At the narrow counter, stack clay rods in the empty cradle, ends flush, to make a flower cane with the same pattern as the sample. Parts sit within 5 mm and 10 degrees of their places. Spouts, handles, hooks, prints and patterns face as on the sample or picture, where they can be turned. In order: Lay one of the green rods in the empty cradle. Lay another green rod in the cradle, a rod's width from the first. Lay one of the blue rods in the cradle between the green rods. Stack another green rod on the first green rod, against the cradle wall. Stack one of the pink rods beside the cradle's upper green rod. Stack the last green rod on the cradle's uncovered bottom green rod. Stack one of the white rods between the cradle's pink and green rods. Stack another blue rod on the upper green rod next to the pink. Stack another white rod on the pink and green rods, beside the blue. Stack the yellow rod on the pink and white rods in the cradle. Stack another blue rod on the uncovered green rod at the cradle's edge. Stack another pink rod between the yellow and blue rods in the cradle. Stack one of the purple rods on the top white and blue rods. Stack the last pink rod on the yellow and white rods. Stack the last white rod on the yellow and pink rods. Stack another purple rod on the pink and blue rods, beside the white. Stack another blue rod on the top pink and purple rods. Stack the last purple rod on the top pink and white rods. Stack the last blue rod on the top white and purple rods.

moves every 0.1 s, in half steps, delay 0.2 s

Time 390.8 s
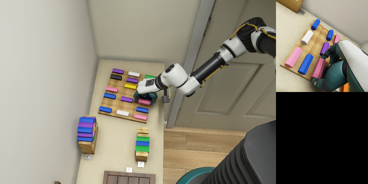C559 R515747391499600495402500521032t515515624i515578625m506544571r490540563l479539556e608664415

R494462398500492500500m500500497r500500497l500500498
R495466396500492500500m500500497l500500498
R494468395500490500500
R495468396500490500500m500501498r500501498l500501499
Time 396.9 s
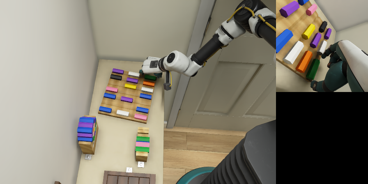C559 R522750429507594533402500521041t515508624i515585626m506544574r490540566l478539560e604653419

Rt500504500i500495500
Ri500495500
Rt500501500i500498500
R500486500t500505500i500495499m500500498r500501498l501500499
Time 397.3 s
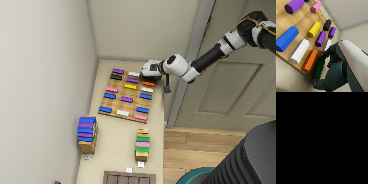C559 R522754428507594533402500521033t515514624i515580626m506544574r490540566l478539560e608662416

R500474497t500507499i500493499m500500497r500500497l501500497
R498464489t500508499i500493499
R497462478t501509499i501493499m500500497r500500497
R497462468498498499500m500500497r500500497l501500497
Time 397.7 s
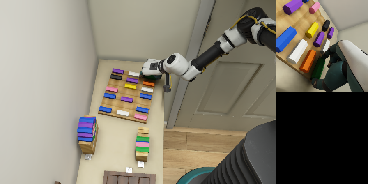C559 R522752429506594533402499521032t515514624i515578625m506544573r490540565l479539559e607658418

R495468446m500500497
R492472421498496499500t500508500m500500497r500500497
R491474406497496500500m500500497l500501498
R490476400498494499500
